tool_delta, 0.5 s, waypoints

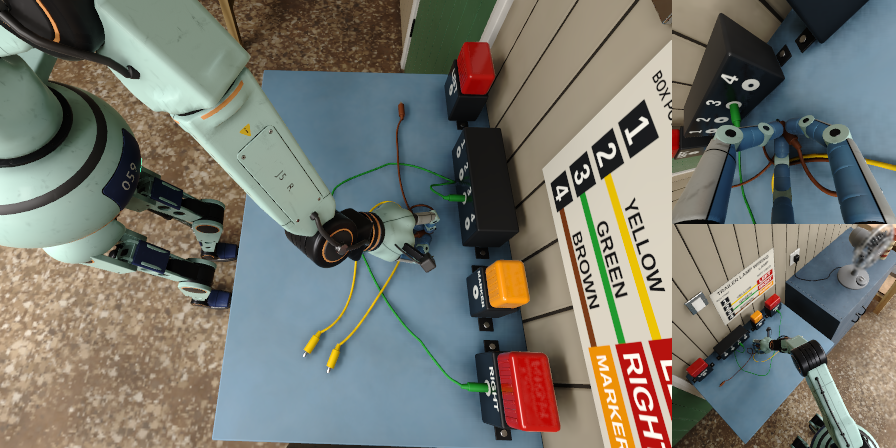R 161 607 242, 72 64 26, -60 76 -23, 7, tips 0 -10 143, 12 4 144, -12 4 144. Base. Camera 628, 0 92 39, 100 0 0

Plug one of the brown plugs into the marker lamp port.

R521471427502505502493t500500500i492499497m508499497 B500500500
